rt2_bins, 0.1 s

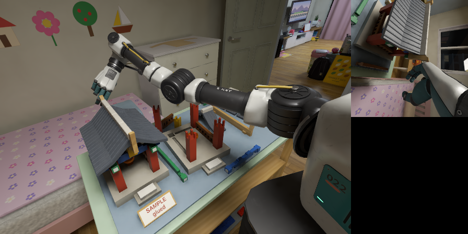R 564 -629 228, 61 -16 -77, 18 98 -6, 33, tips 15 23 124, 24 71 125, 6 71 126, -10 40 66, -21 39 59. Base. Camera 387 84 545, -16 -82 -55, -97 23 -7

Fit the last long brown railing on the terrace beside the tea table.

0 124 131 110 127 131 136 166 128 128 128 128 128 128 128 128 128 128 128 128 128 128 128 128 128 128
